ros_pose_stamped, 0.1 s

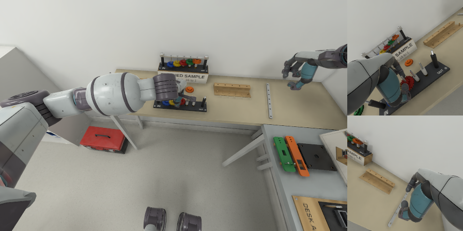R 683 -397 197, 0 0 -100, 100 5 0, 18, tips 24 31 134, 25 85 136, 9 54 93. L 645 46 45, 8 -3 -100, -99 10 -8, 10, tips 24 -36 133, 26 -77 136, 9 -56 79. Base. Camera 205 11 576, 53 8 -84, 15 -99 0
right_pose: {position: {x: 0.6834, y: -0.3969, z: 0.1969}, orientation: {x: -0.690, y: -0.724, z: -0.001, w: 0.001}}
right_gripper: {position: 0.0180}
right_thumb: {thumb_x: 0.0244, thumb_y: 0.0312, thumb_z: 0.1336}
right_index: {index_x: 0.0253, index_y: 0.0852, index_z: 0.1357}
right_middle: {middle_x: 0.0090, middle_y: 0.0542, middle_z: 0.0927}
left_pose: {position: {x: 0.6448, y: 0.0459, z: 0.0454}, orientation: {x: -0.671, y: 0.740, z: -0.040, w: 0.018}}
left_gripper: {position: 0.0102}
left_thumb: {thumb_x: 0.0242, thumb_y: -0.0358, thumb_z: 0.1332}
left_index: {index_x: 0.0262, index_y: -0.0772, index_z: 0.1358}
left_middle: {middle_x: 0.0088, middle_y: -0.0555, middle_z: 0.0785}
base: {forward: 0.0000, left: 0.0000, turn_left: 0.000}

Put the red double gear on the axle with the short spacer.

right_pose: {position: {x: 0.6836, y: -0.3969, z: 0.1969}, orientation: {x: -0.690, y: -0.724, z: -0.001, w: 0.001}}
right_gripper: {position: 0.0177}
right_thumb: {thumb_x: 0.0244, thumb_y: 0.0313, thumb_z: 0.1336}
right_index: {index_x: 0.0253, index_y: 0.0852, index_z: 0.1356}
right_middle: {middle_x: 0.0090, middle_y: 0.0542, middle_z: 0.0922}
left_pose: {position: {x: 0.6447, y: 0.0459, z: 0.0442}, orientation: {x: -0.671, y: 0.740, z: -0.039, w: 0.018}}
left_gripper: {position: 0.0129}
left_thumb: {thumb_x: 0.0243, thumb_y: -0.0341, thumb_z: 0.1333}
left_index: {index_x: 0.0262, index_y: -0.0786, index_z: 0.1359}
left_middle: {middle_x: 0.0088, middle_y: -0.0555, middle_z: 0.0784}
base: {forward: 0.0001, left: -0.0001, turn_left: 0.000}
